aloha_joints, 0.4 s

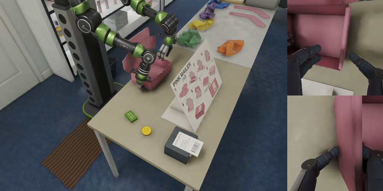R joints -15 13 57 -22 -88 -72, 446 -124 782, -19 25 -95, 7 97 24, 7, tips 0 1 145, 12 25 146, -12 24 145. L joints -17 9 77 -23 -98 -82, 467 106 867, -16 -26 -95, 7 96 -27, 56, tips 0 37 146, 12 -36 146, -12 -36 147. Torso joints 783. Base. Camera 935 -807 1597, -40 56 -73, 84 54 -5
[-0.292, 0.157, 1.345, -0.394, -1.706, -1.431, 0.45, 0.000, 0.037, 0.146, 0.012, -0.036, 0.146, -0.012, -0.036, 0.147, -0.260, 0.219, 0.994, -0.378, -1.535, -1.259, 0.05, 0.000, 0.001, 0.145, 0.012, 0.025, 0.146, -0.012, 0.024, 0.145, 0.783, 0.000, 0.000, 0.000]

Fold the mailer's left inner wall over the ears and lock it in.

[-0.293, 0.158, 1.342, -0.394, -1.704, -1.430, 0.45, 0.000, 0.037, 0.146, 0.012, -0.036, 0.146, -0.012, -0.037, 0.146, -0.275, 0.221, 1.000, -0.372, -1.548, -1.249, 0.06, 0.000, 0.000, 0.145, 0.012, 0.026, 0.145, -0.012, 0.025, 0.146, 0.783, 0.000, 0.000, 0.000]
